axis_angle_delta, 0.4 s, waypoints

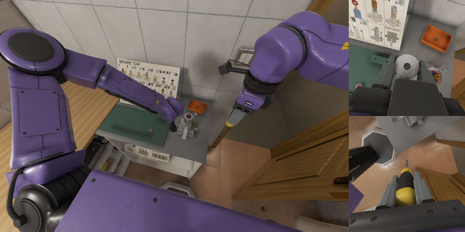R 377 -117 357, 0 0 -100, 94 -33 0, 30. L 511 110 176, 67 6 -74, 7 -100 -1, 47. Base. Head 14 54. Camera 121 18 661, 56 14 -81, 25 -97 0

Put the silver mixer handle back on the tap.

right position: 0.0 0.0 0.1; rotation: 0.99 -0.14 0.09 0.1; gripper: 2.0
left position: -0.4 -7.6 -0.3; rotation: -0.06 -0.02 -1.00 4.9; gripper: 3.6
base: 0.0 0.0 0.0
head: -0.1 -0.1
